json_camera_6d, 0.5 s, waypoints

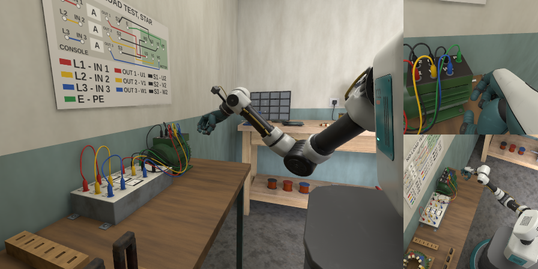R -2 0 859, -45 89 -2, -48 -22 85, 8, tips 17 30 107, 18 64 108, 6 43 74, -10 40 66, -22 40 59. Base. Camera 306, -2 -99 -17
{"arm": {"position": [-0.002, 0.000, 0.859], "rotation": [-0.754, -0.392, -0.528, -0.479, -0.222, 0.849], "gripper": 0.008, "thumb": [0.017, 0.030, 0.107], "index": [0.018, 0.064, 0.108], "middle": [0.006, 0.043, 0.074], "ring": [-0.010, 0.040, 0.066], "little": [-0.022, 0.040, 0.059]}, "base": [0.000, 0.000, 0.000]}

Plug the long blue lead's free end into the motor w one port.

{"arm": {"position": [0.034, 0.022, 0.846], "rotation": [-0.758, -0.288, -0.584, -0.536, -0.234, 0.811], "gripper": 0.008, "thumb": [0.017, 0.030, 0.107], "index": [0.017, 0.064, 0.108], "middle": [0.006, 0.043, 0.074], "ring": [-0.010, 0.041, 0.066], "little": [-0.021, 0.040, 0.058]}, "base": [0.000, 0.000, 0.000]}
